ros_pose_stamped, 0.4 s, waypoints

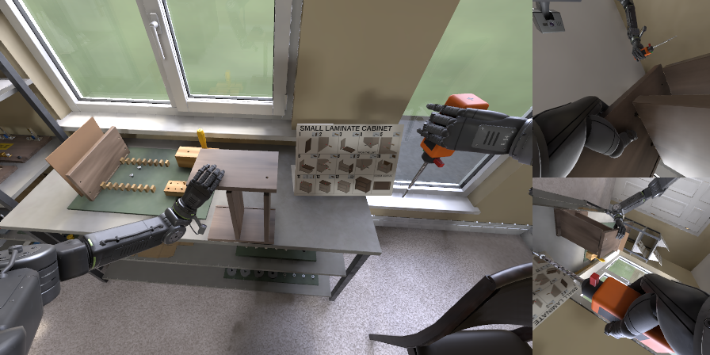R 511 -293 1265, 94 -2 -34, 0 100 -6, 28, tips 13 16 106, 20 66 109, 4 48 100, -10 47 98, -27 70 93. L 564 168 1049, 91 -40 11, 31 49 -81, 3, tips 24 -32 102, 16 -52 106, 3 -44 104, -11 -53 103, -25 -52 93. Base. Head 4 47. Camera 134 5 1510, 68 5 -73, 7 -100 0
right_pose: {position: {x: 0.5105, y: -0.2935, z: 1.2646}, orientation: {x: -0.017, y: 0.818, z: -0.024, w: 0.574}}
right_gripper: {position: 0.0281}
right_thumb: {thumb_x: 0.0133, thumb_y: 0.0162, thumb_z: 0.1063}
right_index: {index_x: 0.0200, index_y: 0.0660, index_z: 0.1088}
right_middle: {middle_x: 0.0045, middle_y: 0.0478, middle_z: 0.1003}
right_ring: {ring_x: -0.0100, ring_y: 0.0469, ring_z: 0.0979}
right_little: {little_x: -0.0275, little_y: 0.0702, little_z: 0.0933}
left_pose: {position: {x: 0.5642, y: 0.1683, z: 1.0491}, orientation: {x: -0.179, y: 0.642, z: -0.472, w: 0.577}}
left_gripper: {position: 0.0034}
left_thumb: {thumb_x: 0.0243, thumb_y: -0.0318, thumb_z: 0.1018}
left_index: {index_x: 0.0158, index_y: -0.0516, index_z: 0.1057}
left_middle: {middle_x: 0.0033, middle_y: -0.0439, middle_z: 0.1039}
left_ring: {ring_x: -0.0110, ring_y: -0.0525, ring_z: 0.1030}
left_little: {little_x: -0.0254, little_y: -0.0523, little_z: 0.0925}
base: {forward: 0.0000, left: 0.0000, turn_left: 0.000}
head: {pan: 0.070, tilt: 0.820}

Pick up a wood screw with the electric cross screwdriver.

right_pose: {position: {x: 0.5100, y: -0.2941, z: 1.2652}, orientation: {x: -0.019, y: 0.816, z: -0.028, w: 0.577}}
right_gripper: {position: 0.0130}
right_thumb: {thumb_x: 0.0106, thumb_y: 0.0407, thumb_z: 0.1024}
right_index: {index_x: 0.0190, index_y: 0.0499, index_z: 0.1075}
right_middle: {middle_x: 0.0039, middle_y: 0.0347, middle_z: 0.0922}
right_ring: {ring_x: -0.0088, ring_y: 0.0359, ring_z: 0.0923}
right_little: {little_x: -0.0282, little_y: 0.0707, little_z: 0.0926}
left_pose: {position: {x: 0.5631, y: 0.1687, z: 1.0418}, orientation: {x: -0.182, y: 0.642, z: -0.469, w: 0.579}}
left_gripper: {position: 0.0000}
left_thumb: {thumb_x: 0.0208, thumb_y: -0.0719, thumb_z: 0.0697}
left_index: {index_x: 0.0166, index_y: -0.0229, index_z: 0.0897}
left_middle: {middle_x: 0.0041, middle_y: -0.0303, middle_z: 0.0951}
left_little: {little_x: -0.0255, little_y: -0.0523, little_z: 0.0925}
base: {forward: -0.0002, left: -0.0004, turn_left: 0.000}
